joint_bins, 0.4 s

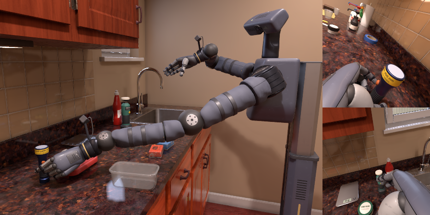R joints 104 32 -77 127 -129 91 -44, 503 -2 1266, 42 60 -68, 86 -49 11, 96, tips 15 -12 123, 21 106 124, 4 106 125, -13 107 122, -28 104 102. L joints 58 29 -13 22 -24 -23 127, 785 606 969, 88 0 -47, 0 -100 0, 29, tips 15 -16 125, 15 -77 125, 7 -43 74, -10 -40 66, -21 -39 60. Torso joints 747. Camera 151 1235 1329, 31 -93 -19, -95 -32 0

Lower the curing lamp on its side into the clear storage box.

128 128 128 128 128 128 128 255 128 128 128 128 128 128 128 128 128 128 128 128 128 128 128 131 127 127 121 124 131 132 0 129 123 127 129 134 127 128 128 128 128 128 128 128 128 128 128
